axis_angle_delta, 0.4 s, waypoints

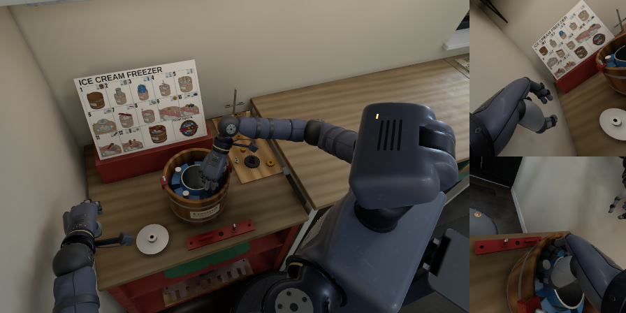R 488 -46 162, 2 3 -100, -25 97 2, 33, tips 15 23 125, 24 71 126, 6 70 125, -10 40 61, -22 39 56. L 590 314 296, 29 -18 -94, -80 49 -34, 32, tips 14 -24 124, 24 -70 125, 6 -71 125, -10 -40 66, -21 -39 60. Base. Camera 105 395 1063, 36 -51 -78, -77 -64 6

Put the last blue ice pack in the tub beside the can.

right position: 0.0 -0.1 0.3; thumb: 0.0 0.0 0.0; index: 0.0 0.0 0.0; middle: 0.0 0.0 0.0; ring: 0.0 0.0 0.4; little: 0.1 0.0 0.3
left position: 0.0 0.0 0.0; gripper: 3.2; thumb: 0.0 0.0 0.0; index: 0.0 -0.1 0.0; middle: 0.0 0.0 0.0; ring: 0.0 0.0 0.0; little: -0.1 0.0 -0.1
base: 0.0 0.0 0.0
